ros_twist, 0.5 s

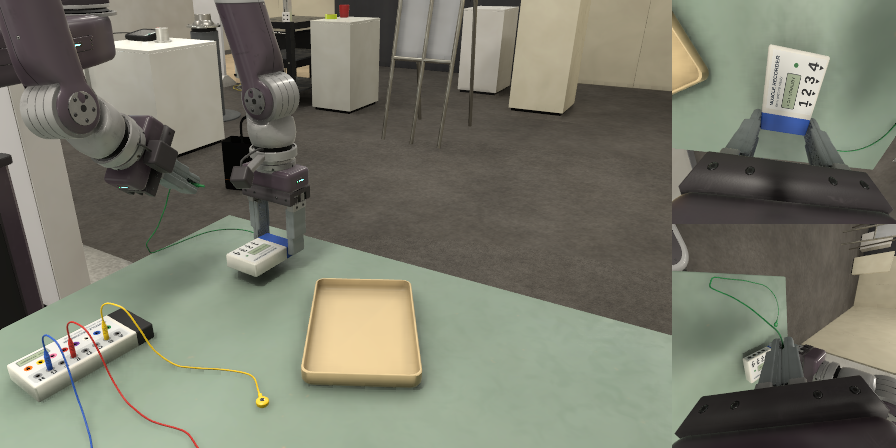R 373 17 142, 13 76 -64, -1 64 77, 4. L 484 85 37, 1 -1 -100, -97 24 -1, 59. Camera 856 -629 424, -33 85 -41, 93 36 -1

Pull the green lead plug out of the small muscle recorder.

right_twist: {linear: {x: -0.003, y: -0.006, z: 0.000}, angular: {x: 0.00, y: 0.00, z: 0.00}}
right_gripper: {position: 0.000}
left_twist: {linear: {x: 0.001, y: 0.000, z: -0.032}, angular: {x: 0.00, y: 0.00, z: -0.01}}
left_gripper: {position: 0.049}
